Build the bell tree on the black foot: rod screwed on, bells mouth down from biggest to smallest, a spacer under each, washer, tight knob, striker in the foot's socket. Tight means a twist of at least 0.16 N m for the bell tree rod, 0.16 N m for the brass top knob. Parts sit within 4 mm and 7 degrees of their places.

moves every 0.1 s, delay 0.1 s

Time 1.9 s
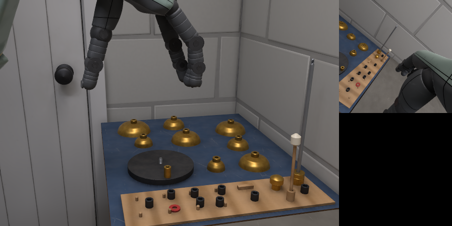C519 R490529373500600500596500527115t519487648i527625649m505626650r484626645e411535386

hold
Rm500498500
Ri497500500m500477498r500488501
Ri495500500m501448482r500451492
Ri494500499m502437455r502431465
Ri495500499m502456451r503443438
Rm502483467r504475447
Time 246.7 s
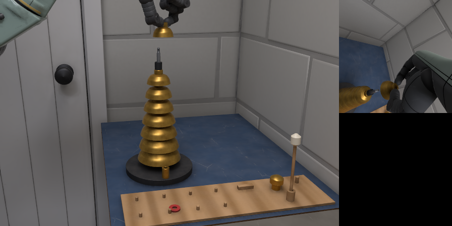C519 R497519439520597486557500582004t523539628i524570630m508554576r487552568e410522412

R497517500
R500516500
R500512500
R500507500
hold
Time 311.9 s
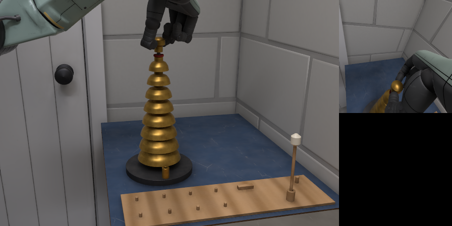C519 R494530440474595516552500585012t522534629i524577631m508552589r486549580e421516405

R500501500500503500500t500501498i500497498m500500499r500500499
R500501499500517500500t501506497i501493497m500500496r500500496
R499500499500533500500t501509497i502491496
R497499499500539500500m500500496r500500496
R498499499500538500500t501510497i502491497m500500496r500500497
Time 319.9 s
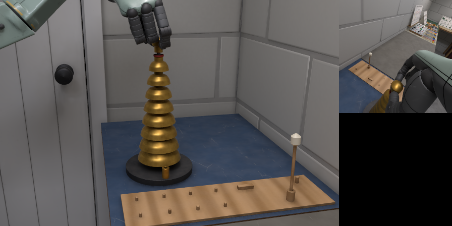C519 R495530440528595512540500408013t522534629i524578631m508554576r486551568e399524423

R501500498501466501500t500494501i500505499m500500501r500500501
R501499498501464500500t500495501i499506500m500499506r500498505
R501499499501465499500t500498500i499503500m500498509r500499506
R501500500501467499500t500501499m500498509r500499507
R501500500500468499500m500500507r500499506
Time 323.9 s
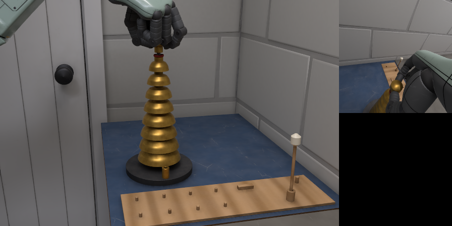C519 R494530440518595525581500441010t522535628i524576630m508553577r486551568e392527416

R500500502499537500500
R500500502500535500500
R500499501500522501500
R500499501499508501500
hold
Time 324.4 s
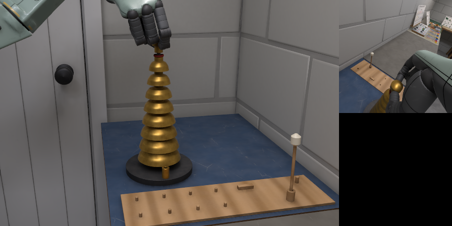C519 R494530440529595512538500408011t522535629i524576630m508554576r486551567e400524424

hold
R501500500
hold
Rt501505498i501495498
R501499500t500500501i500499500
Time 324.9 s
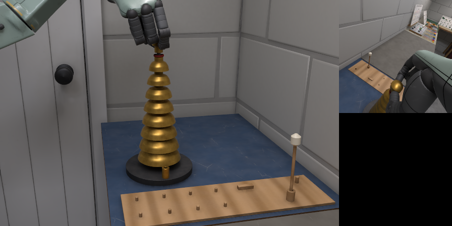C519 R494530440529595512538500408011t522535629i524576630m508554576r486551567e400524424

Rt500499500i500501500
hold
R501501500500491500500t500499499i500501499
R501501499500475500500t501499500
R500500498500466500500t500494501i499504499m500500501r500500501
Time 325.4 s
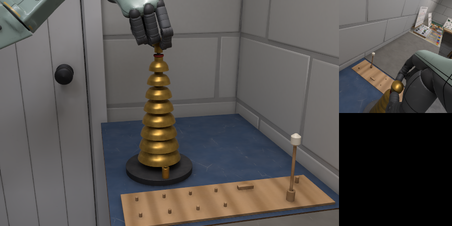C519 R495530440526595516554500416014t522533629i523578630m508554576r486551567e397525421

R500499497501464500500t500494501i499505500m500499506r500498506
R501500498501465500500t500497499m500500507r500499506
R501500500500467500500t501501499i500501500m500500507r500499507
R502500501500468499500m500500507r500499506
R502500500501468499500m500499506r500498505
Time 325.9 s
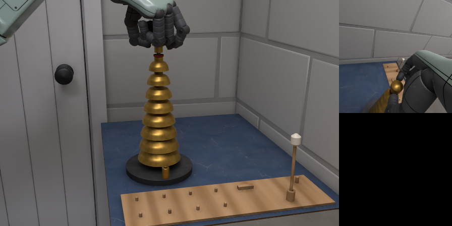C519 R495530440510595528594500467020t522529629i523583630m508553585r487549576e392527413

R501500499501468500500t500501500r500499503
R501500499501468500500m500500502
R501500500501467500500
R502500501501466500500
R502500501501464500500
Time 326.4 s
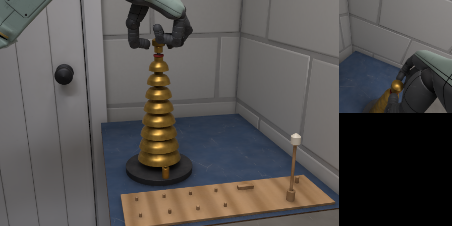C519 R494530441491595529596500529019t523530629i523583630m508552589r487548579e401525408

R502500501500462501500
R502499501500461501500
R501499501501460501500
R501499501501469500500
R501499500500485500500
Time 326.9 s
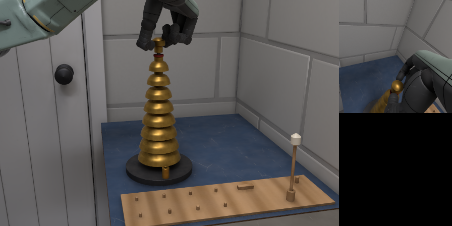C519 R495530441474595517554500584019t523530629i523583630m508552590r487548579e420517405

hold
R498499500
hold
Rt499503500i500497500
R501500500t500505500i501496500
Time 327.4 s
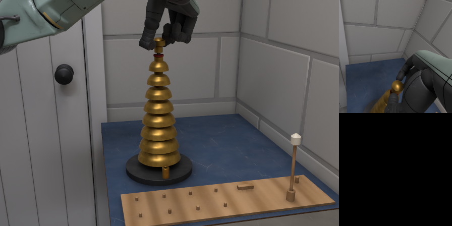C519 R494530440474595516551500586018t522531629i523582630m508552590r487548579e422516405

Ri501496500
R500500500i500496500
Rt500497500i500496501
Rt500498500i499500500
R500501500500509500500t500503498i500497498m500500498r500500499
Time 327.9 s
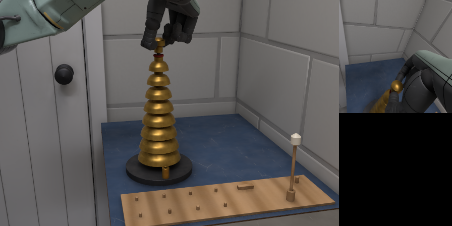C519 R494530441474595516551500586014t522532629i523577631m508552590r487548579e422516405

R499501499500526500500t500508497i501494496m500499496r500500496
R497500498500537500500t501511496i502491496
R497499499500540500500t501509497m500500496r500500496
R498499500500539499500i502491497m500500496r500500497
R498499500500537499500i501490497m500500496r500500497
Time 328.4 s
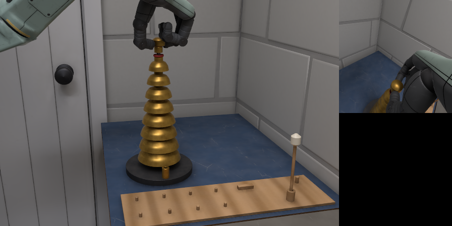C519 R494530440488595529593500538010t521535628i524576630m508552583r487548574e403524407

R498500500500535500500m500500496r500501497
R498500500499534500500t502508497m500500496r500501497
R498500501499533499500
R498500501499532499500m500501497r500501497
R498500501500531500500
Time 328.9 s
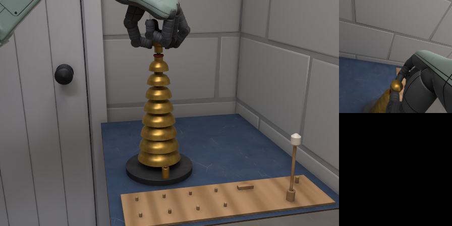C519 R494530440510595530595500468010t522535628i523576630m508553577r486550569e391527412

R499500501500531500500
R499500501499533500500m500501499r500502499
R499500502499534500500
R499500502500536501500
R499500502500538501500
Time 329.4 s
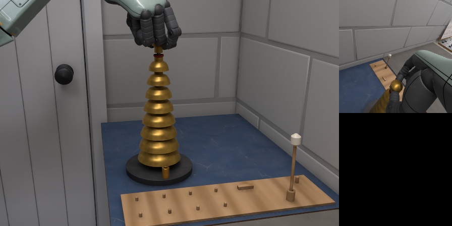C519 R494530440525595520561501421011t522535628i524576630m508554576r486552567e395526419

R500500502499529501500
R500499501499514501500
hold
hold
Rt502505498i501493497
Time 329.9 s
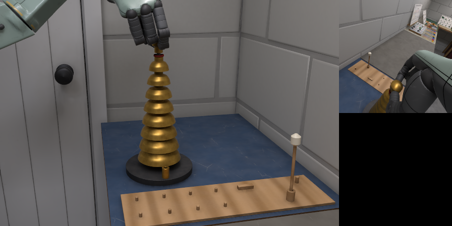C519 R494530440529595512538500407011t522535628i524576630m508554576r486552567e400524424

Rt501502499i501497498
Rt500501500i500499500
Rt499500500i500499500
Rt500499500i500500499
R501501500500495500500t500499499i500500499
R501501499500480500500t500499499i500501499
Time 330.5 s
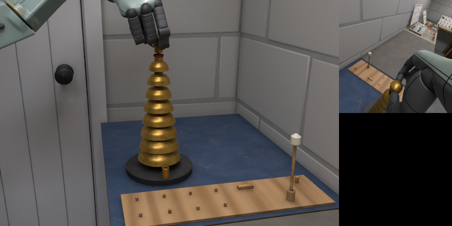C519 R494530440528595512541500409013t521534629i523578630m508554576r486552567e400524424

R501500499500467500500t500496501i499503500
R500500498501464500500t500494501i499505500
R500500498501465500500t500496500m500500501r500500501
R502499499501466499500t501500499i500502500m500499506r500498505
R502500500501467499500m500498509r500499506
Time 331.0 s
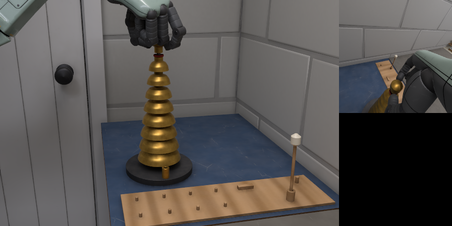C519 R494530440514595527588501452020t522529629i523583630m508553578r487551569e392527414

R501500500500468499500m500499509r500499506
R501500500500468499500m500500507r500499506
R501500500501468500500r500498505
R502500500501467500500r500498504
R502500500501466500500m500500501r500499502
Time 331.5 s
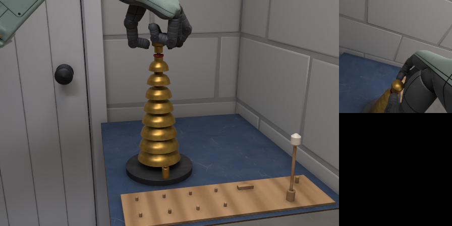C519 R494530441496595530599500513019t522530628i523583630m508552589r487549579e397526409

R502500500501465501500
R502500501500463501500
R502499501500461500500
R501499501501460500500
R501499501501464501500
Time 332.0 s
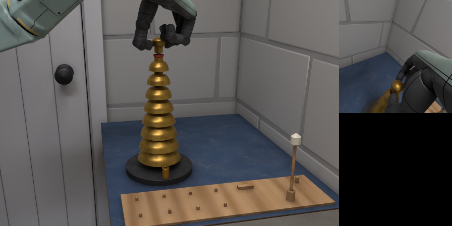C519 R494530441477595520566500575019t522530628i523583630m508552589r487548579e416519406

R501499501501480501500
hold
hold
R499499499500500500500
hold
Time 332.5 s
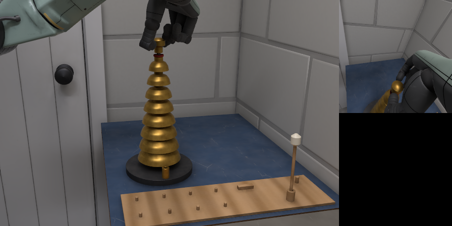C519 R494530441473595516551500586019t522530628i523583630m508552589r487548579e422516405

Rt500502500i500498500
Rt500505500i500495500
hold
Ri501495500
R499500500t500497500i501495500
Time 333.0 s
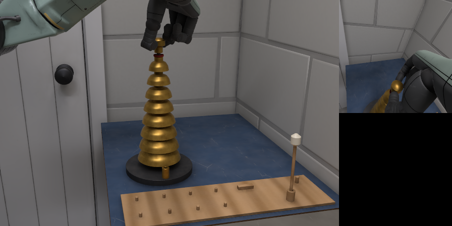C519 R494530440473595516551500586012t522534629i523578631m508552589r487548579e422516405

Rt500498500i500499500
R500501500499505500500t500503499i500496498m500500498r500500498
R499501499499521500500t501508497i501493496m500500496r500500496
R498500499500535500500i501493496
R497499499500539499500t501507498i501493497m500500496r500500496
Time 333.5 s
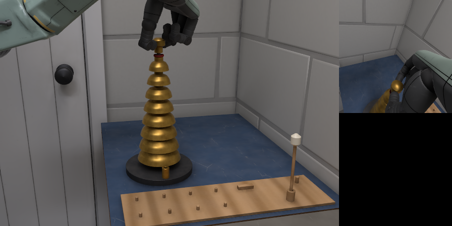C519 R494530440478595523574501567011t522534628i524576630m508552586r487548576e413520406

R498499499500539499500t501507498i501492497m500500496r500500497
R498500500500538499500t501509497i502490496m500500496r500500497
R498500500500536499500i502489496m500500496r500501497
R498499500500534500500m500500496r500501497
R498499500500533500500
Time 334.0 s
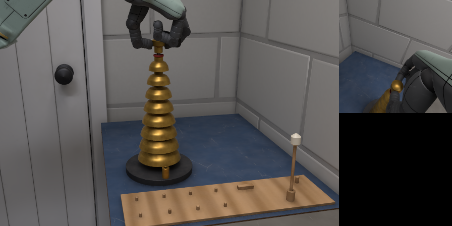C519 R494530440499595531600501503010t522535628i524576630m508552579r487549571e395527410

R498500500499532500500m500501497r500501497
R498500500499532500500
R498500501499532499500
R498500501499532500500m500501499r500502499
R499500501500533500500
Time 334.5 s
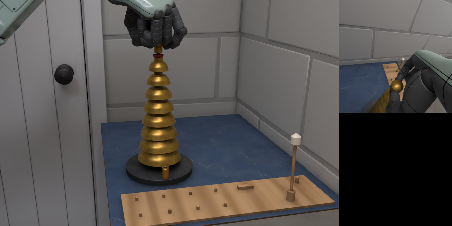C519 R494530440517595526582500443011t522535628i524576630m508554576r487551568e391527415

R499500501500535500500
R499500501499537500500
R499500501499533501500
R499499501500518501500
R500499500
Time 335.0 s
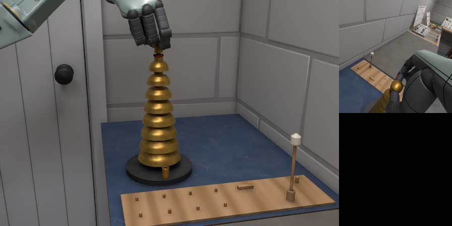C519 R494530440529595512538500407011t522535628i524576630m508554576r487552567e400524424

R500499499500500500500
hold
hold
Rt501506498i501493497
Rt500501499i500498499
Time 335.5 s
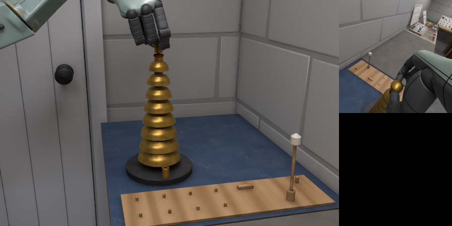C519 R494530440529595512538500407011t522535629i524576631m508554576r487552567e400524424

Rt500499500i500501500
R500500500500497500500
R500501499500484501500t500499500
R501500498500469501500t500499500i500501500
R501500498500464500500t500496500i500503500
R501500498501464499500t500494500i499506499m500499505r500498504
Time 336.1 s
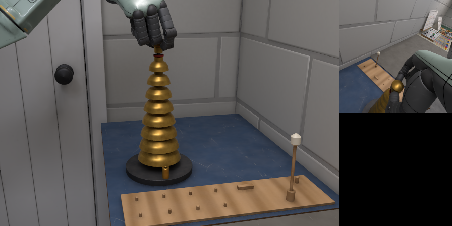C519 R495530440522596519565500424015t522533629i524578631m508554576r487552567e394526418

R501500499501466499500i499504500m500498509r500497507
R501500500501467499500t501500500m500498509r500497508
R502499501501468500500m500500507r500499507
R502500500501468500500t500502500i500499500m500500505r500500505
R501500499501468500500r500500503
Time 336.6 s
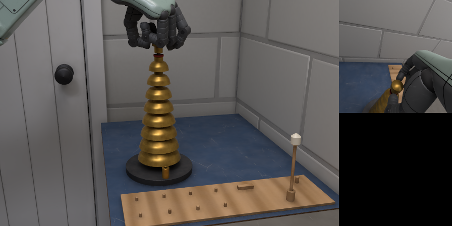C519 R494530441506595530598501479019t522529629i523583631m508552587r487549577e393527411

R501500500501468500500
R502499501501466500500
R502500500501464500500
R502500500500463500500
R502500501500462500500r500500501
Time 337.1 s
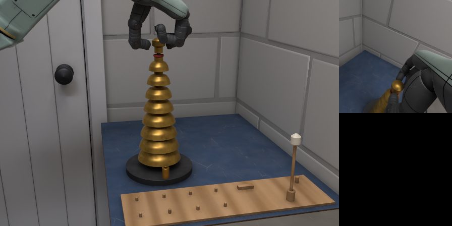C519 R494530440485595526587500550018t522530629i523582631m508552589r487548579e406523407

R502499501501460501500
R501499501501462501500
R501499501501477500500
R500499501500492500500
hold
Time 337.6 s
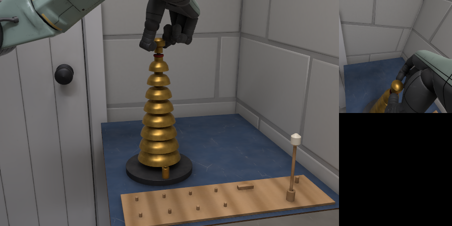C519 R495530441474595516551500586018t522530629i523582631m508552589r487548580e422516405

hold
hold
hold
Rt500504500i500496500
R500499500t500505500i501495500
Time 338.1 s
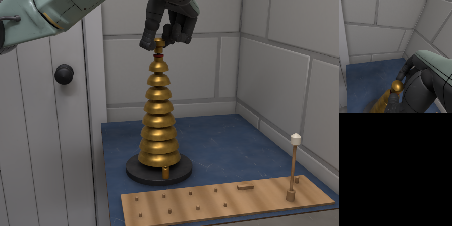C519 R494530440473595516551500586018t522530629i523582631m508552589r487548580e422516405

Ri501495500
R500500500t500499500i501495500
R500501500i500498499
R500501500500503500500t500502498i500497498m500500499r500500498
R499501499500518500500t501505497i501495497m500500496r500500496
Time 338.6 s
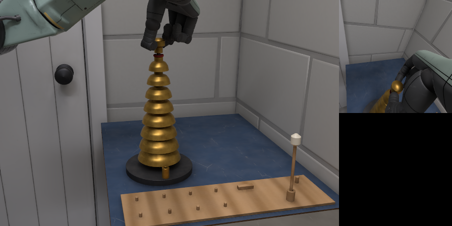C519 R494530441474595516551500586013t522532629i523577631m508552589r487548580e421516405

R499500498500533500500t501505498i501495498
R498499498500539500500t501506499i501493498m500500496r500500496
R498499499500539500500m500500496r500500497
R498500500500538499500m500500496r500500497
R498500500500536499500t501505498m500500496r500501497
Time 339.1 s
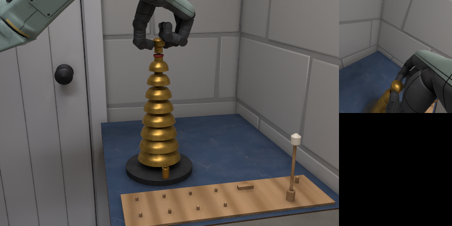C519 R495530440488595529593501538011t522535629i524576631m508552583r487549574e401525408

R498500500500534500500
R498500500499533500500m500500496r500501497
R498500500499532500500
R498500500499531500500m500501498r500501497
R498500501499531500500
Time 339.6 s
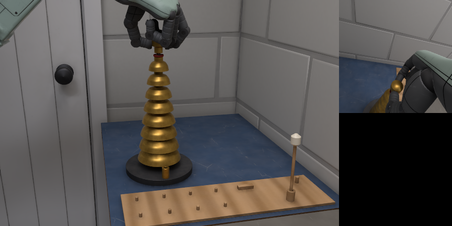C519 R495530440508595530596501474010t522535629i523576631m508552577r487550570e391528412

R498500501499532500500m500502499r500501498
R499500501500533500500
R499500501500535500500
R499500501499537500500
R499500502499535501500
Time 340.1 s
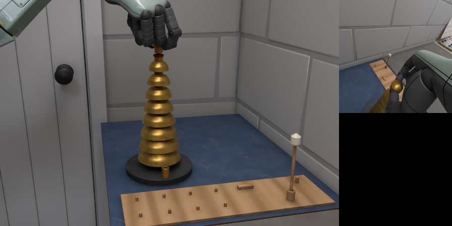C519 R494530440525595519560500420012t523535629i523576631m508554576r487551567e396526421

R499500501500521501500
R500500500500507501500
hold
hold
R500499500t500502499i501496499
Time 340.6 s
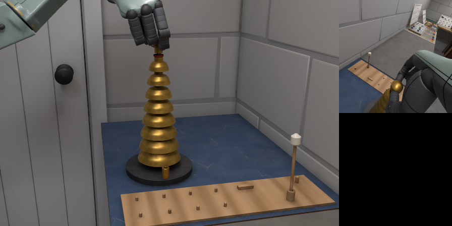C519 R494530440529595512537500407011t522535629i523576631m508554576r487551567e400524425

Rt499500500i500499500
Rt500499500i500501500
hold
R500497500t500499499i500501499
R500493500500498500500t500498499
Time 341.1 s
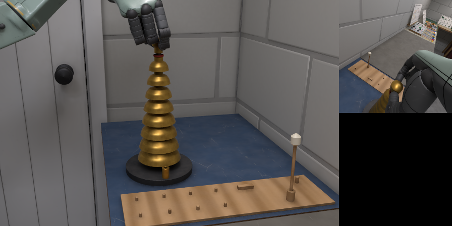C519 R494530440528595512537500407014t522533629i523578631m508554576r487551567e401524425

R500492499500488500500t500494501i499504499
R500494499500478500500t500496500i499504500
R500495498500474500500t500499500i499504500m500499503r500499503
R500494498501473499500m500499507r500499506
R500494498501473499500m500500507r500499507
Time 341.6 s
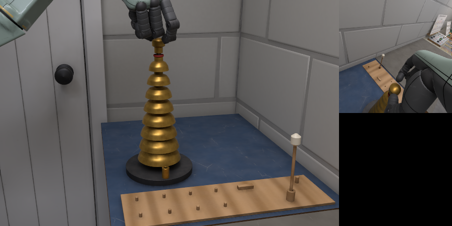C519 R494526440522595521570500428020t522529629i523583630m508553579r487550570e396526419

R501495499500474500500t500501500m500500507r500499507
R501495499500474500500m500499506r500499506
R501495499501474500500m500499505r500499504
R501495499501473500500
R501494499501473499500i500499500r500500501
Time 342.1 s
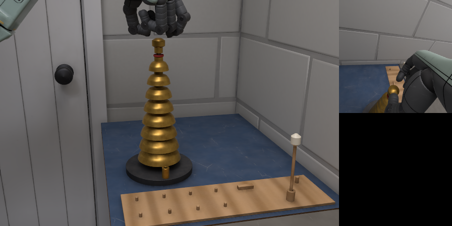C519 R494523440508595529596501473019t522530629i523583630m508553589r487549579e396526413

R501494499501474499500
R501494500500474500500m500500501
R501495500500474501500
R501495500501475501500
R500497500501485500500
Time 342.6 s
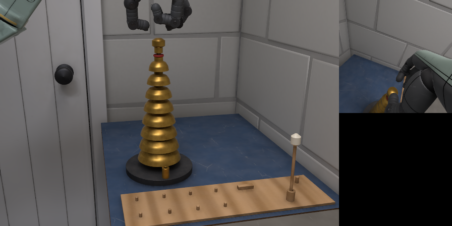C519 R494520440493595530597500523018t522530629i523582630m508553590r487549579e405524409

R500499499
R499500500500500500500
hold
hold
hold
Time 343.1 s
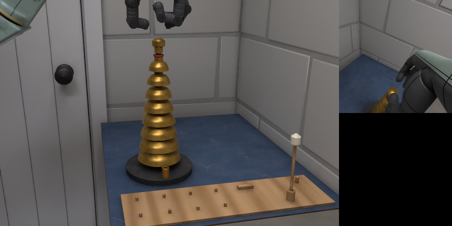C519 R494520440492595530596500527018t522530629i523582630m508553590r487549579e406523408

Rt500499501i500502502
Rt501493510i499510512m499501513r500498506
Rt501478519i501526519m498514538r499503531
Rt501466517i502533514m497548554r498526557
Rt498468507i505526505m498562542r496569555
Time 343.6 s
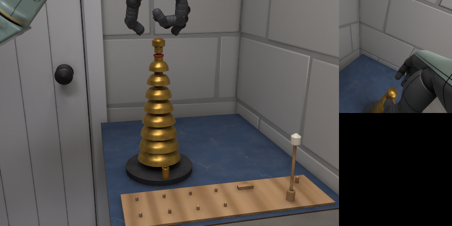C519 R494520440492595530596500527063t523508648i523610650m506570632r485552616e406523408

Rt497481500i504512500m499548517r499566530
Rt497492499i503506499m500525501r500542506
Rt498496499m500514500r500519498
hold
hold
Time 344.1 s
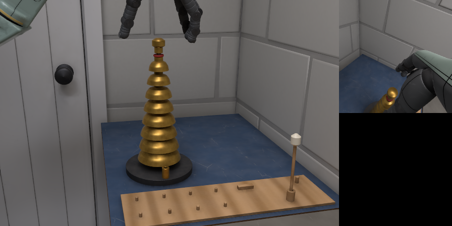C519 R494520440492595530596500527115t519487647i527625649m505625650r484625646e406523408

Rt500507501i500497501m500494500r500497500
Rt500511501i500494501m500490500r500492500
Rt500513501i500491501m500489500r500490500
Rt500511500i500490500m500490500r500490500
Rt500510500i500490500m500490500r500490500
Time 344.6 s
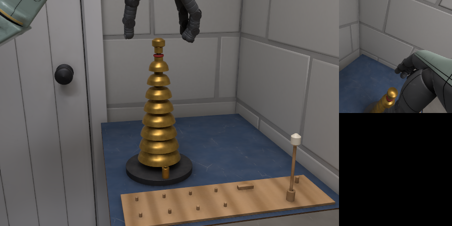C519 R494520440492595530596500527093t520502649i527615650m505613650r484614645e406523408

Rt500510500i500490500m500489500r500489500
Rt500511500i500490500m500489500r500489500
Rt500511500i500490500m500489500r500490500
Rt500510500i500490500m500490500r500490500
Rt500509500i500490500m500490500r500490500
